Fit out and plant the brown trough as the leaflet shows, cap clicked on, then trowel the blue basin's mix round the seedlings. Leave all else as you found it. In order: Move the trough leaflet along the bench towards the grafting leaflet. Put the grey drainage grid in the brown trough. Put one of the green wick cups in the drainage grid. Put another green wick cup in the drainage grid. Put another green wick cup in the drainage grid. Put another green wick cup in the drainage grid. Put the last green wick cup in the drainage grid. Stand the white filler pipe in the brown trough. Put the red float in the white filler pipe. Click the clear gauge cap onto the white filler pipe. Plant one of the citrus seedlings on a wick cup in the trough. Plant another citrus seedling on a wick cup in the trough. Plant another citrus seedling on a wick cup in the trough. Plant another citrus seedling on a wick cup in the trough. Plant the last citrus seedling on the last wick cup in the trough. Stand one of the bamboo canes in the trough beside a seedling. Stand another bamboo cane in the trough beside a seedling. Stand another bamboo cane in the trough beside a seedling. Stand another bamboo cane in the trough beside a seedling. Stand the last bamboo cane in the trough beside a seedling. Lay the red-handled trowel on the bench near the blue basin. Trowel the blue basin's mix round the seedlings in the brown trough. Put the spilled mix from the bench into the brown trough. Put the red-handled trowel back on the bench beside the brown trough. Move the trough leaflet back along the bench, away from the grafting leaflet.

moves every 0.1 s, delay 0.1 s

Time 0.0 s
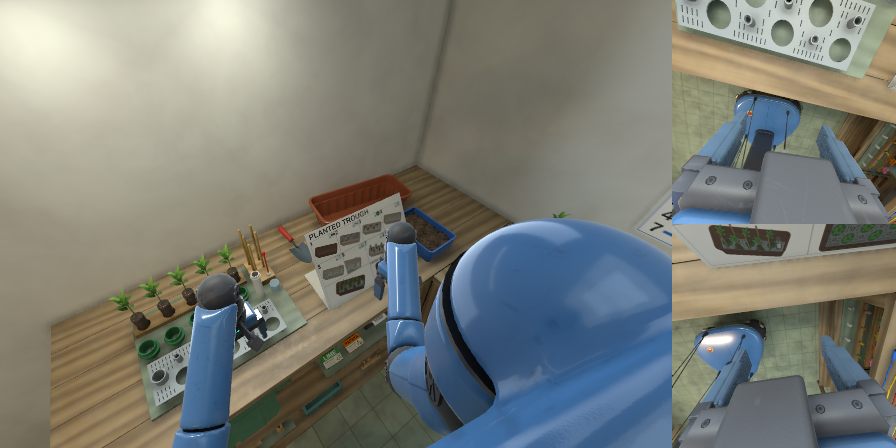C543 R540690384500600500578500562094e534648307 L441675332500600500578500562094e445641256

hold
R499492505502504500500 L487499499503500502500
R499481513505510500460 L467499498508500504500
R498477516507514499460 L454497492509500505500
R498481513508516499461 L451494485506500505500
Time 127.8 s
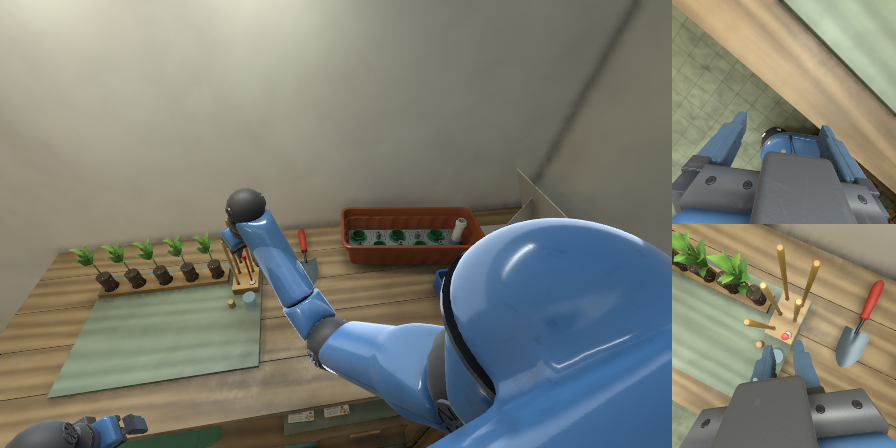C543 R436643383471591530573500569026e496636316 L386678283484597520579500562094e442654215

hold
R499505502
R496513505501500501500
R494517507
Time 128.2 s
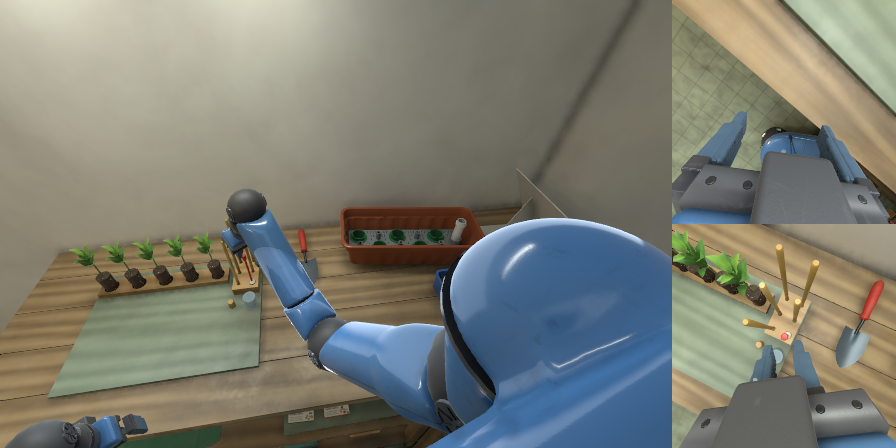C543 R436644383471591530573500569026e496636316 L386678283484597520579500562094e442654215

R495516506
R495515505
R495515505
R497511504
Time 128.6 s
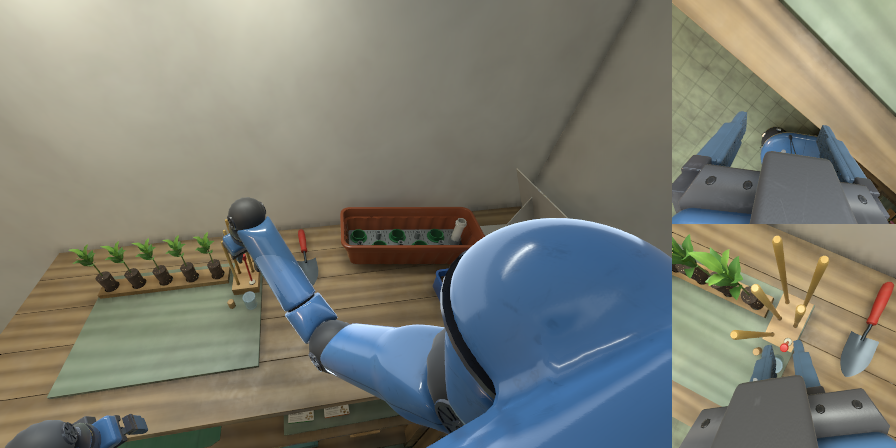C543 R433652386470590531573500569026e497637315 L386678283484597520579500562094e442654215

R499505502
hold
hold
R500499499500500500474
hold
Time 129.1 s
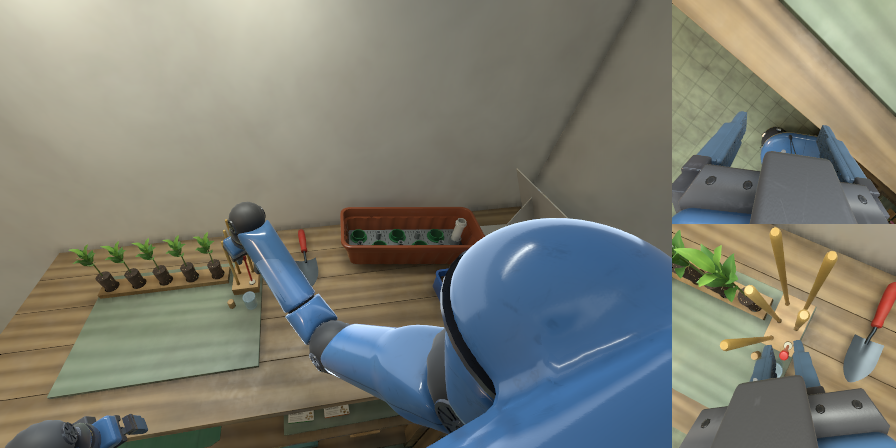C543 R432655387470590531573500569026e497637315 L386678283484597520579500562094e442654215

hold
hold
hold
hold
hold
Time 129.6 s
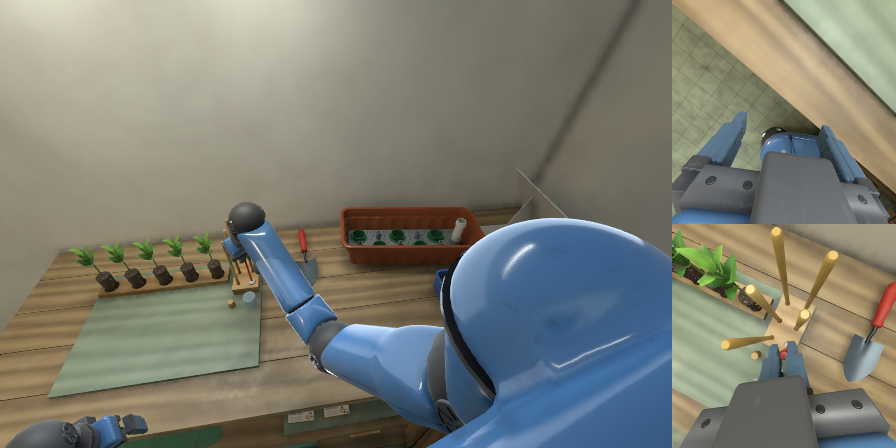C543 R432655387470590531573500569010e497637315 L386678283484597520579500562094e442654215

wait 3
R500487500
R500475500
R500472500
R501471501500501500500
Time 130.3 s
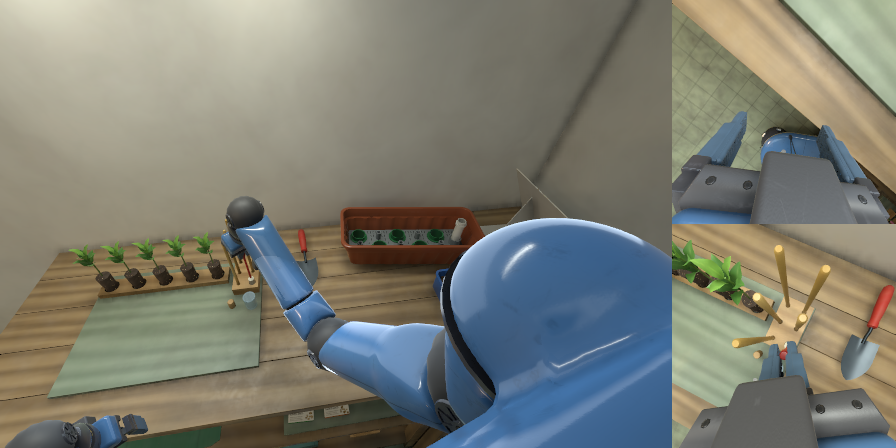C543 R432650387470590531573500569010e496636316 L386678283484597520579500562094e442654215

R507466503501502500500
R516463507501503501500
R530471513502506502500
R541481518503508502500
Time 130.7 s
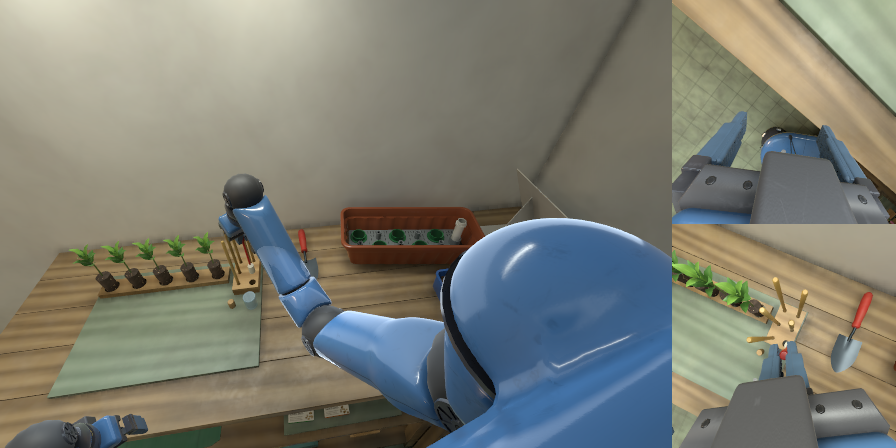C543 R436635389470590533575500567010e494632321 L386678283484597520579500562094e442654215

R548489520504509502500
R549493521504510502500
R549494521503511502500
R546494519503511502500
